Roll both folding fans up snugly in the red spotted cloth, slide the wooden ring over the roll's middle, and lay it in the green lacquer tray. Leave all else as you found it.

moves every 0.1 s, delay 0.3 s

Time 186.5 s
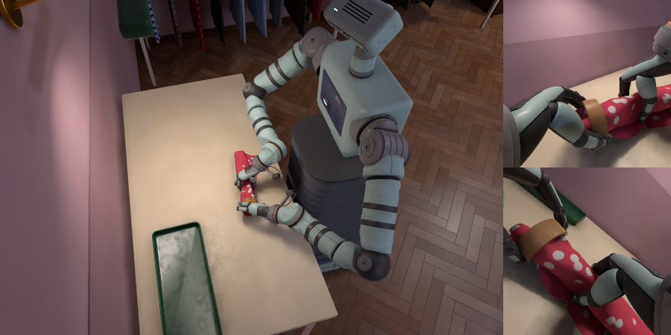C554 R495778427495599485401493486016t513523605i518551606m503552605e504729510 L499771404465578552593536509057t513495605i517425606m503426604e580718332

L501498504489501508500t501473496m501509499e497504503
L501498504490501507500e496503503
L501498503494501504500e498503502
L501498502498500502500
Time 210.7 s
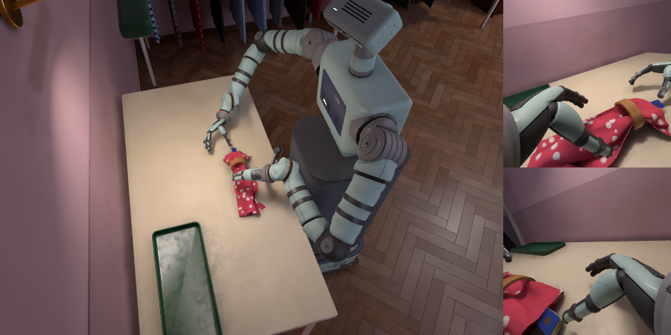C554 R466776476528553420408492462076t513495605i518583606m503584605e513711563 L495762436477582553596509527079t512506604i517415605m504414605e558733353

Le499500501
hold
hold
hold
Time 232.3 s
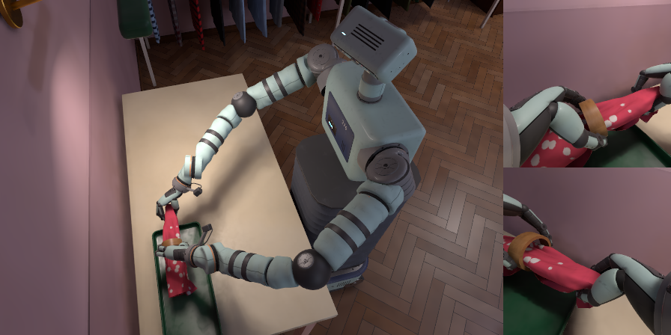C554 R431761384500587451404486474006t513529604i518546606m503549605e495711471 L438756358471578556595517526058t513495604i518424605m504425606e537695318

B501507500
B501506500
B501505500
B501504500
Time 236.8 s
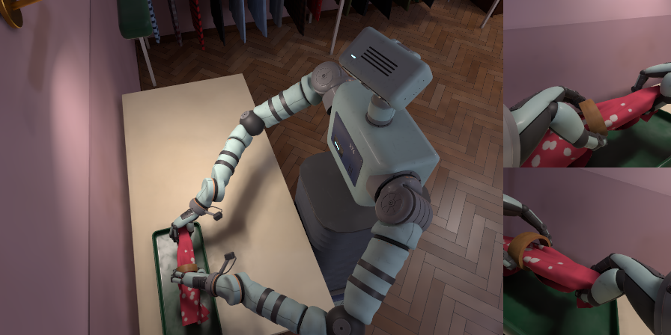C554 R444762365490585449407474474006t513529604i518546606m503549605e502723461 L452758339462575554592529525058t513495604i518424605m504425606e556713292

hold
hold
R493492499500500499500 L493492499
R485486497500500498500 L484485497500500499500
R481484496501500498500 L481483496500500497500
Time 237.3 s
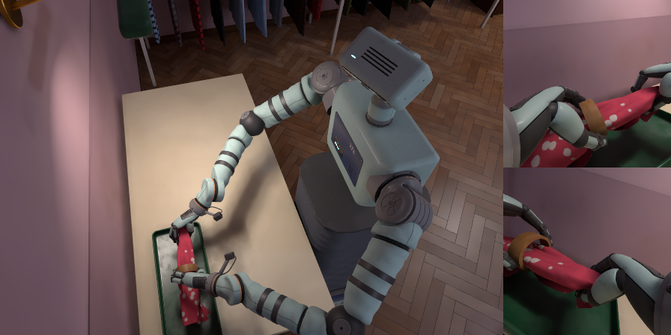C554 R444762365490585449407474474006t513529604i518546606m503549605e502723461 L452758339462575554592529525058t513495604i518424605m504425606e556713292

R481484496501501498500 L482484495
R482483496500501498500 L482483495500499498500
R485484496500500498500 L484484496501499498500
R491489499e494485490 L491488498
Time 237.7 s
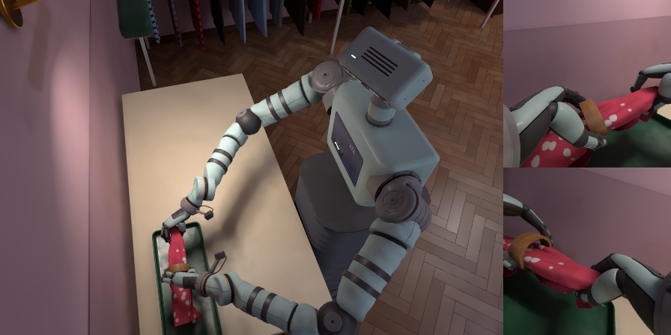C554 R436757363493586450406477474006t513529604i518546606m503549605e498715456 L444752337464576554593526525058t513495604i518424605m504425606e547703293

L498494500
hold
R502498501
hold
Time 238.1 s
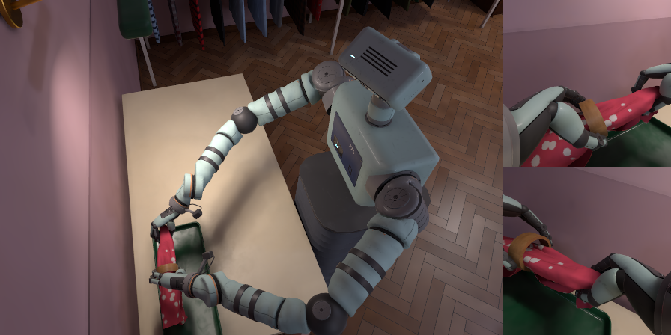C554 R431753362495586450406479474006t513529604i518546606m503549605e495709453 L439748336465576554593524526058t513495604i518424605m504425606e542696295

hold
hold
L502499502
hold
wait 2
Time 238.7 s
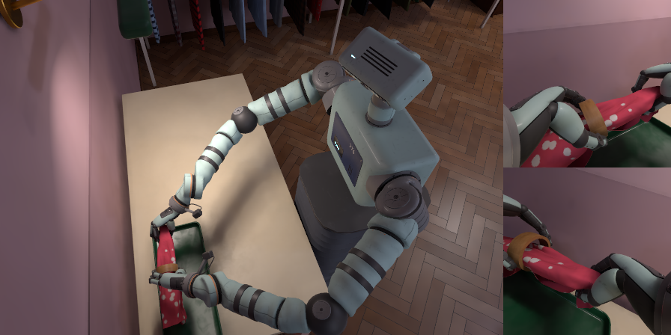C554 R432753362495586450406479474006t513529604i518546606m503549605e495710452 L439748336465576554593524526058t513495604i518424605m504425606e542696295

hold
hold
R507502503500500501500 L507502503
R513507504500500502500 L513506505499500501500
R515511505499500502500 L516510505499500502500
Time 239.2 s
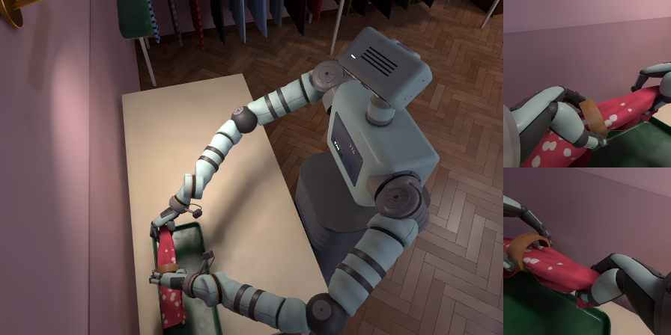C554 R432753362495586450406479474006t513529604i518546606m503549605e495710453 L439748336465576554593524526058t513495604i518424605m504425606e542697295

R515512504499500503500 L515513504499500503500
R514515504499500503500 L513515505499500504500
R512517504499500503500 L512516505500500504500
R510517504499500503500 L511517503500500503500
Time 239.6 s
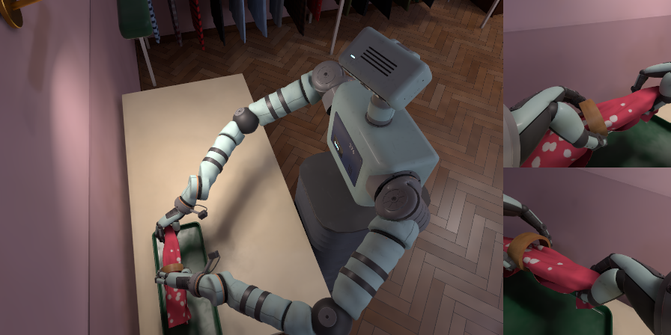C554 R436757363492586449406476475006t513529604i518546606m503549605e498716456 L444752337463576553593526526058t513495604i518424605m504425606e549706293

R509518503499500502500 L510518503499500502500
R508519503499500502500 L509519503499500502500
R507519503499500502500 L507519503500500502500
R506517502500500502500 L506517502500500502500
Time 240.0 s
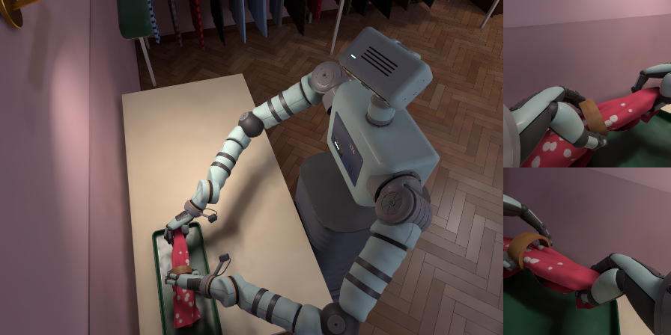C554 R441765364488585448407472475006t513529604i518546606m503549605e503723458 L449760338460575553592531525058t513495604i518424605m504425606e554717295

R505515502 L505515503
R504512502 L504512502499500501500
R503508502e501501497 L503507502
L502503501
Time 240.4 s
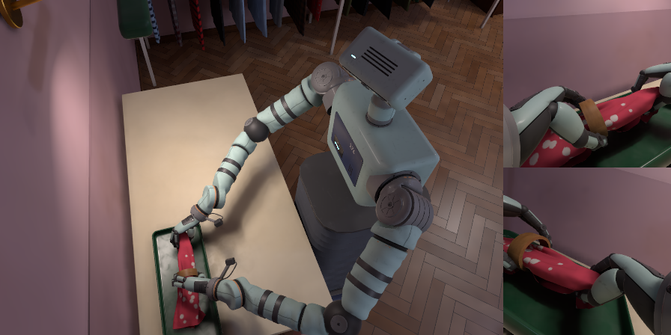C554 R443773365486584448408469475006t513529604i518546606m503549605e507729457 L451769339458574553591534525058t513495604i518424605m504425606e558724299

R501499501
hold
hold
hold
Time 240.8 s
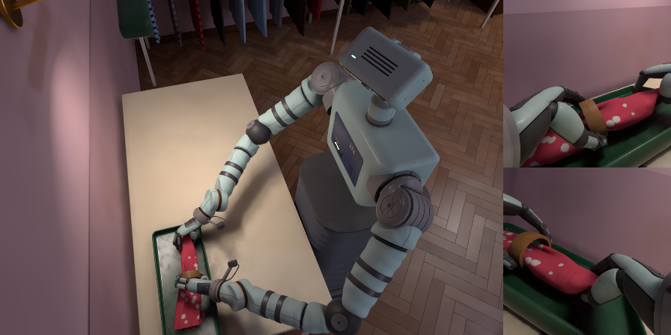C554 R444777365486584448408469475006t513529604i518546606m503549605e507729456 L452772339457574552591534525058t513495604i518424605m504425606e558726300

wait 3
R498492500 L498492500500500499500
R495486499500500499500 L494486499
R492486499500500498500 L491485498501500498500
R490489499500500497500 L490488497501500497500
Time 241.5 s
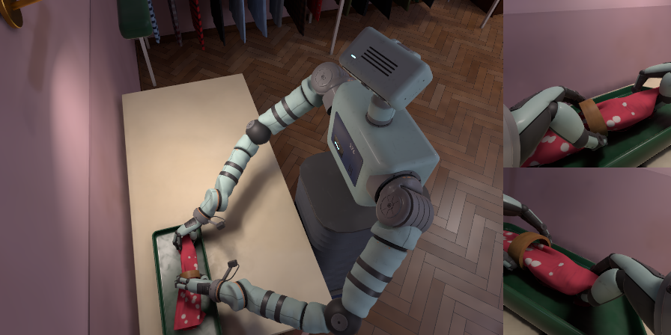C554 R444777365486584448408469475006t513529604i518546606m503549605e507729456 L452772339458574552591534525058t513495604i518424605m504425606e557725300

R488492497501500497500 L488491497501500497500
R488495497501500496500 L487495497501500496500
R489500498501500496500 L488500498501500496500
R491503499501500497500 L491503498500500496500
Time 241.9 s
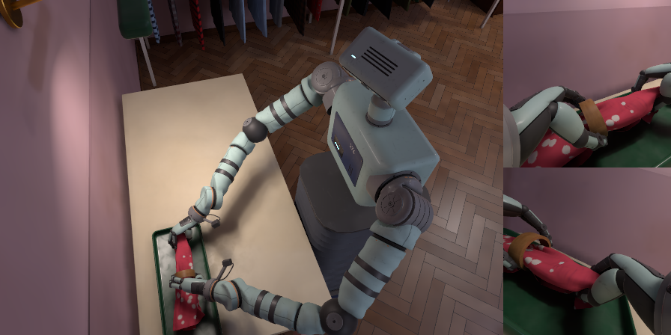C554 R439772364489585448407473475006t513529604i518546606m503549605e503723454 L448767338460575553592531525058t513495604i518424605m504425606e551717298

R496505500501500498500 L495505499
R500507501 L499507500500499499500
R502507501 L502507501
R503506501500500500500 L503505501
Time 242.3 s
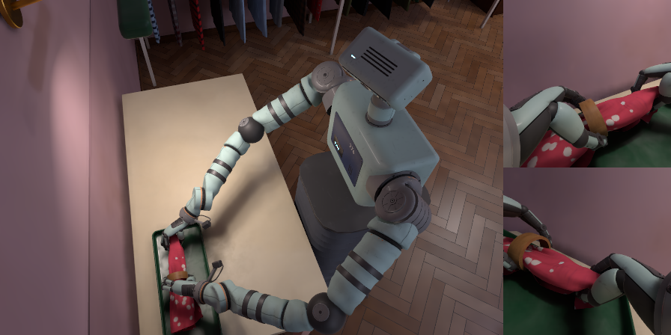C554 R435773362494586450406478474006t513529604i518546606m503549605e501718448 L442769337465576554593525525058t513495604i518424605m504425606e544711300

hold
L502500502m501507499
hold
hold
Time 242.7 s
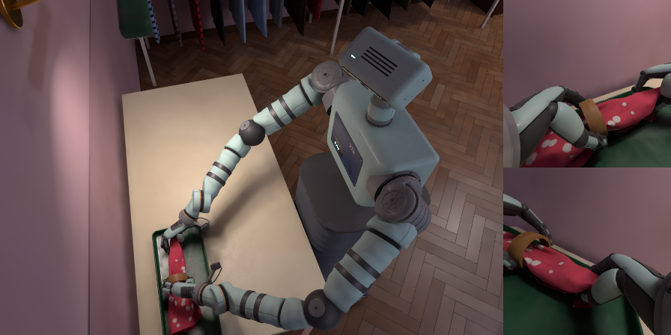C554 R435777362494586450406479474006t513529604i518546606m503549605e502719446 L443772336465576554593525526058t513495604i518424605m504425606e544713302

hold
hold
L501498501t501482499i499512500m500505499
Lt500495500i500503500m500502500
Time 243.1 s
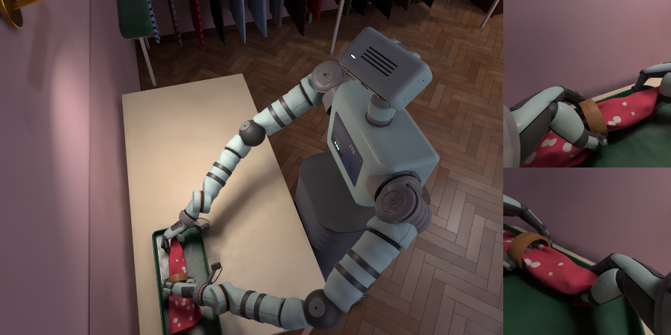C554 R435777362494586450406479474006t513529604i518546606m503549605e502719446 L443772337465576554593525526058t513495604i518424605m504425605e544713302

Lt500501500i500499500m500499500
Lt500501500i500498500m500498500
Lt500501500i500498500m500498500
Lt500501500i500498500m500497500
Lt500507500i500494500m500494500
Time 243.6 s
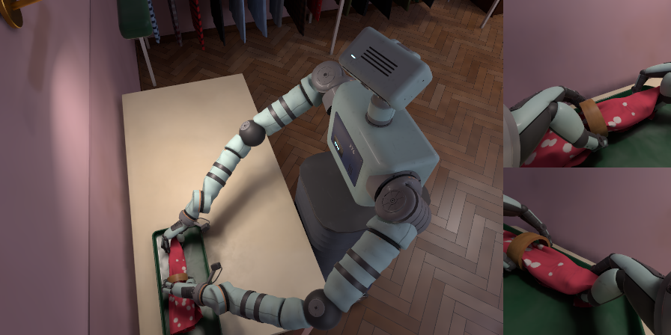C554 R435777362494586450406479474006t513529604i518546606m503549605e502719446 L443772336465576554593525526061t513497604i518423605m504424605e544713302

Lt500511499i500489499m500489500
Lt500512499i500491499m499490500
Lt500507499m499493500
hold
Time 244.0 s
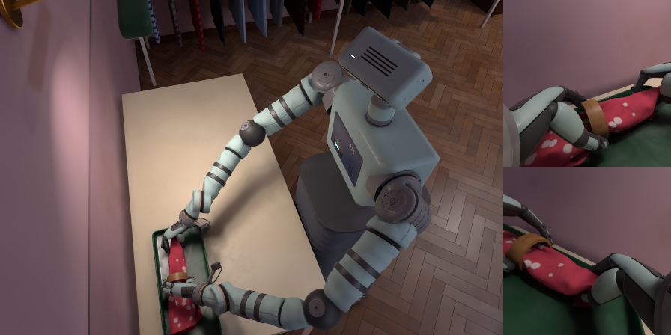C554 R435777362494586450406479474006t513529604i518546606m503549605e502719446 L443772337465576554593525526070t513502604i518418605m504419605e544713302

hold
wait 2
L502496500
L504489497
L507482492
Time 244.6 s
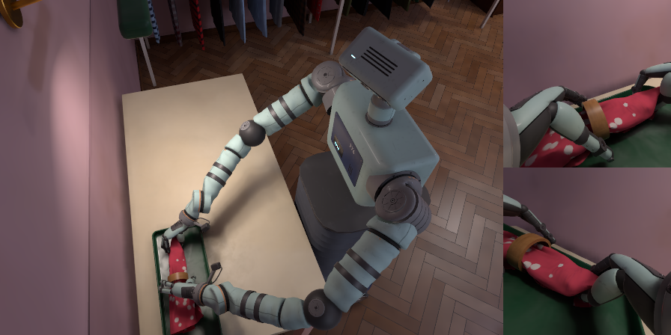C554 R435777362494586450406479474006t513529604i518546606m503549605e502719446 L443772336465576554593525526081t512511603i518411604m503411605e544713302

L509480488499500499500
L510482484497500497500
L510487478493499494500
L510492473489498492500
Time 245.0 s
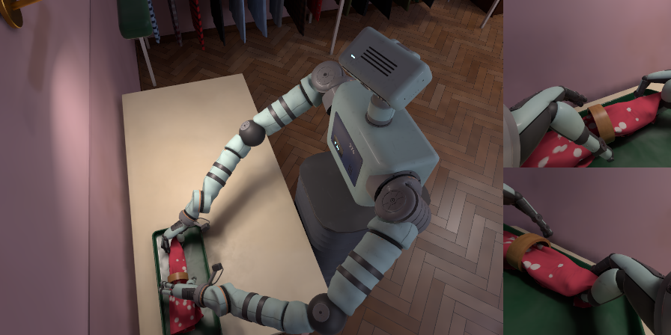C554 R435777362494586450406479474006t513529604i518546606m503549605e502719446 L445767333465577553593524526081t512511603i518411604m503411605e546709297

L511494470487498491500
L511495468486498490500e489458498
L511496468486497490500e487459502
L510497472487497491500e488467505
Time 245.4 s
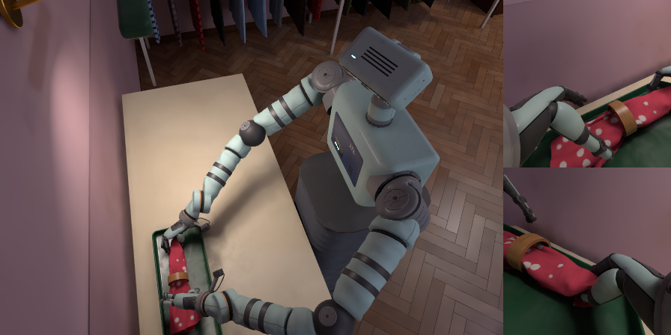C554 R435777362494586450406479474006t513529604i518546606m503549605e502719446 L449763321473587541595518525081t512511603i518411604m503411605e546695291

L507497484492499494500e491481505
hold
hold
hold
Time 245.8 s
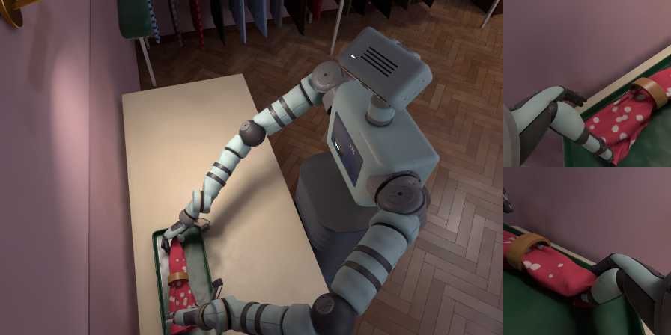C554 R435777363494586450406479474006t513529604i518546606m503549605e502719446 L453763308482595525596511526081t512511603i518411604m503411605e543682292

hold
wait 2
L502499503
hold
hold
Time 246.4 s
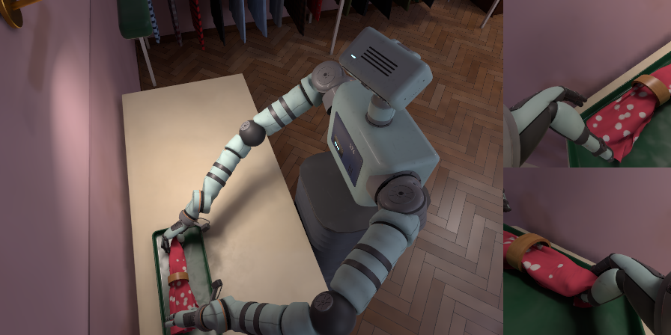C554 R435777362494586450406479474006t513529604i518546606m503549605e502719446 L453763308483595524596510526081t512511603i518411604m503411605e543681292

L501500502499500500500
L501507506495499501500
L502513509492498503500
L502516510491498504500
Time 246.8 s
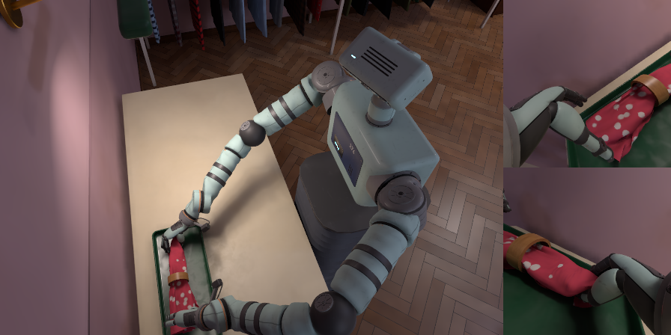C554 R435777362494586450406479474006t513529604i518546606m503549605e502719446 L453763308483596524596510526081t512511603i518411604m503411605e543682292

L501516509490498505500
L500516509490498504500
L499515509491499502500
L496511506495499498500
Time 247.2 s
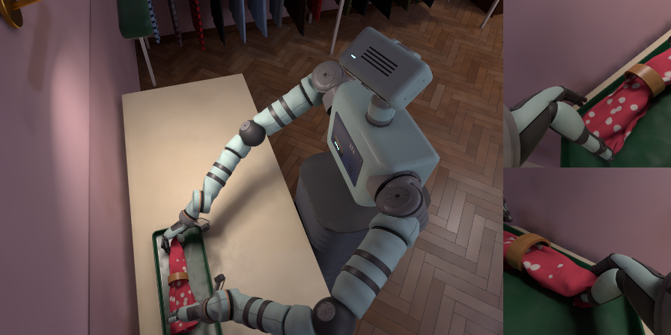C554 R435777362494586450406479474006t513529604i518546606m503549605e502719446 L453771312478597511595519526081t512511603i518411604m503411605e545695292

L494506501499499494500
L493503499500500491500
L494502499501500490500
L496502500501500489500
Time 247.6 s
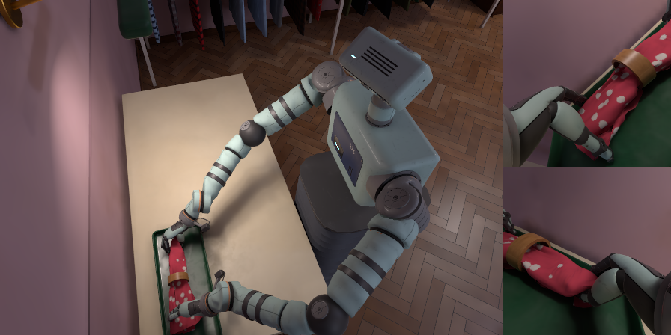C554 R435777362494586450406479474006t513529604i518546606m503549605e502719446 L451776313481598503595518527081t512511603i518411604m503411605e542699296

L498501500501500489500e480487519
hold
L501499501500500498500
hold
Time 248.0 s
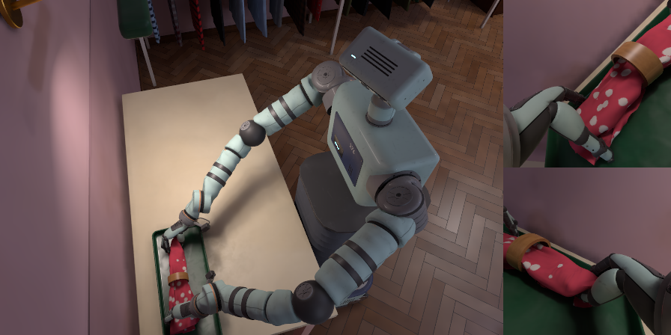C554 R435777363494586450406479474006t513529604i518546606m503549605e502719446 L449778313498600505596501526081t513511603i518411604m503411605e533693303

hold
hold
Lt500496501i500504501m500504500
Lt500490501i500509501m500509500
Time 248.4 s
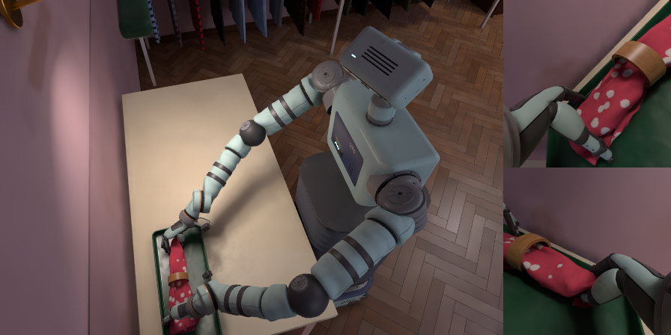C554 R435777363494586450406479474006t513529604i518546606m503549605e502719446 L449778312498600504596501526081t513511603i518411604m504411605e533692304

L502499502t500489501i500512501m500512500
R502498501 Lt500486500i500512500m500513500
Lt500488500i500511500m500513501
Lt500487500i500511500m500513501
Lt500487500i500511500m500512500
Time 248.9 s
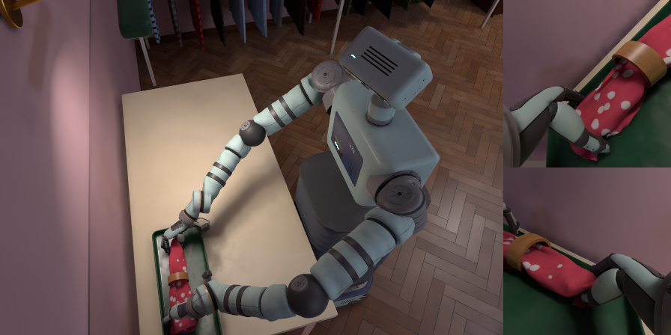C554 R435777362494586450406479474006t513529604i518546606m503549605e502719446 L449778313498600504596501526065t513499604i518423606m504420605e533692304

Lt500488500i500511500m500512500
Lt500496500i500505500m500512500
Lt500497500i500506500m500505500
Lt500497500m500505500
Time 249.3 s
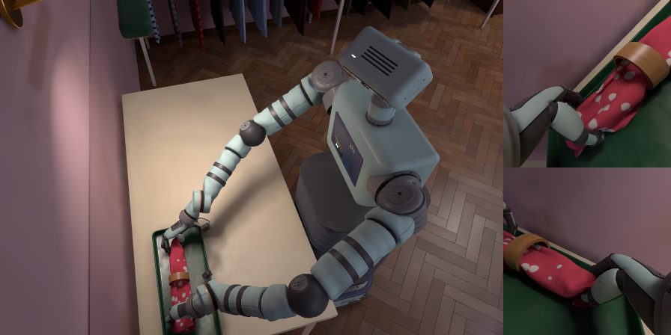C554 R435777363494586450406479474006t513529604i518546606m503549605e502719446 L449778313498600504596501526039t513486605i518435606m504432605e533692304

Lt500496500m500504500
Lt500499500i500503499m500501500
Lt500494499i500506499m500502500
Lt501489498i500509498m500504499
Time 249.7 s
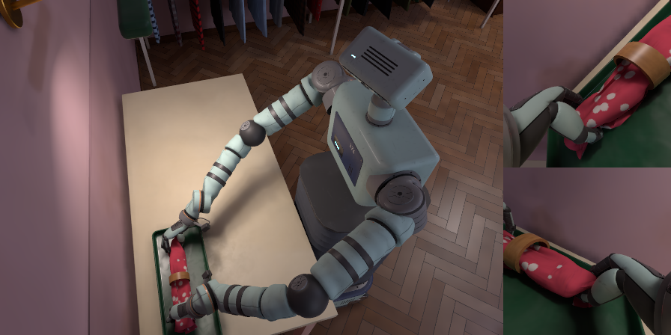C554 R435777363494586450406479474006t513529604i518546606m503549605e502719446 L449778313498600504596500526032t513484605i518440606m504438605e533692304

Lt501487497i500510498m500505499
Lm500505499
hold
L503498501t500499500i500503500
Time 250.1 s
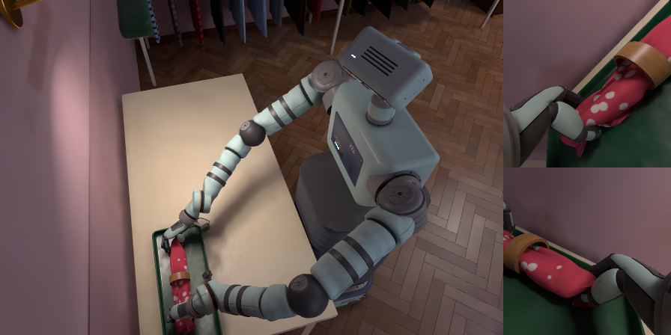C554 R435777363494586450406479474006t513529604i518546606m503549605e502719446 L449778313498600504596500526020t513476603i518446605m504441604e533692304

Lt500502501i500500501
Lt499503502m500500501
L502497502
Lm500501501
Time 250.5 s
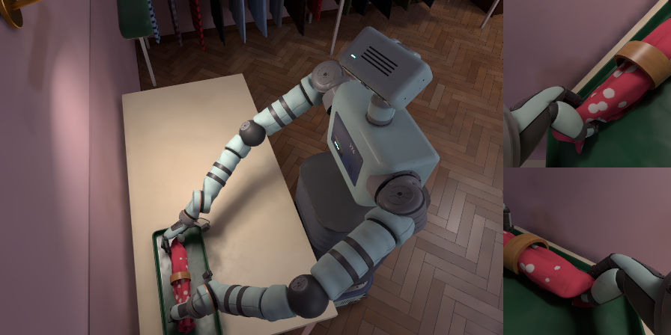C554 R435777362494586450406479474006t513529604i518546606m503549605e502719446 L450778313499600505596500526013t513473603i518449604m504444604e533692304

L502497501t500502500
Lt500501500
hold
hold
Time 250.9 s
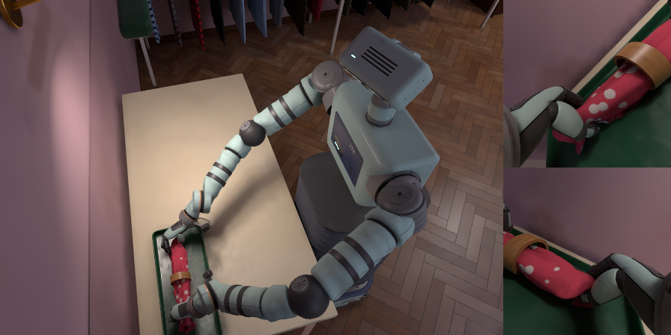C554 R435777362494586450406479474006t513529604i518546606m503549605e502719446 L450778313499600505596500526016t513476604i518449605m504444605e533692303

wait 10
L502498501
hold
hold
hold
Rt500497501i500504500m500504500 Lt500503501i500497501m500497501
Rt500486502i500517501m500515501 Lt500512501i500485502m499487501
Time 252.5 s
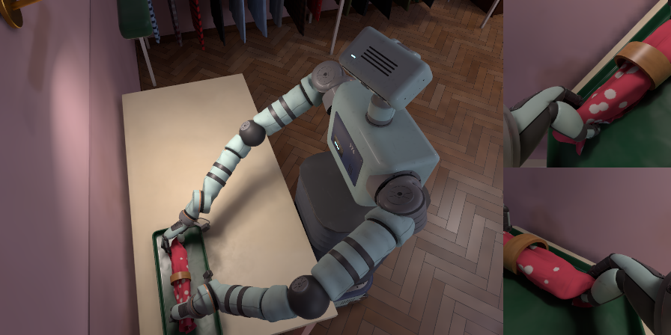C554 R435777362494586450406479474006t513529604i518546606m503549605e502719446 L450778313499600505596500526017t513477604i518449605m504445605e533692303

Rt500476501i500526501m500523501 Lt500521500i500476500m500480500
Rt500477500i500526499m500519500 Lt500520499i500477499m500483500
Rt499478498m500515499 L501498501m500483498
Rt498482498 Lm500492499
Rt497484497 Lm500496500
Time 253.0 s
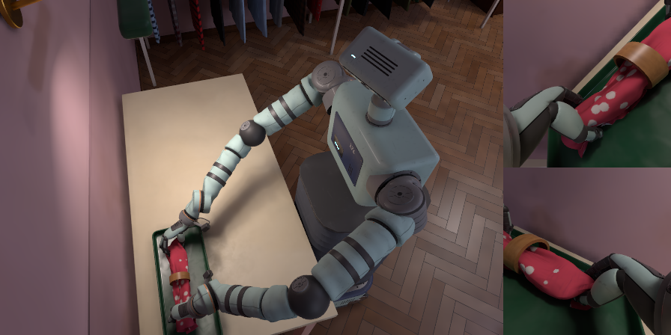C554 R435777362494586450406479474036t514516605i518564607m503565607e502718446 L450778313498600505596500526046t513490605i518432606m503431606e533692303

Rt497486498 Lt500501500
Rt496489498 Lm500501500
Rt495491498 Lm500501500
Rt494494499
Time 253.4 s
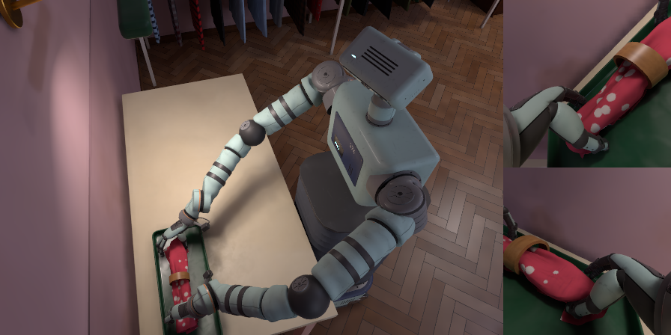C554 R435776362495586450406479474062t515502604i518576605m503576605e502718446 L450778313499600505596500526066t513500604i518422605m504420605e533692303

L502498500
Rt494497499
R501500502t494498499 L501497501
Rt493499499 L501497501
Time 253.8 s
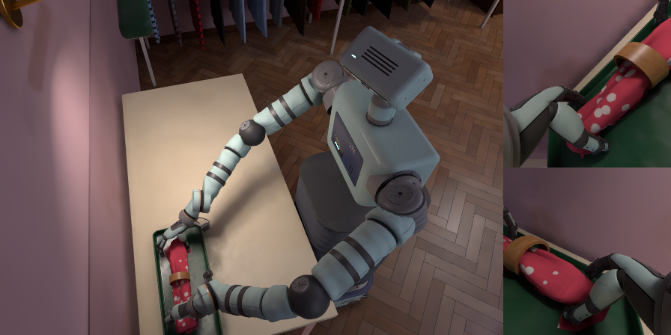C554 R435776362495586450406479474067t515497604i518576605m503576605e502718446 L450778312499600505596500526066t512500604i518422605m504421605e533692303

Rt493500499
R502499503t493502500
Rt494503500 L501497501
Rt495504500
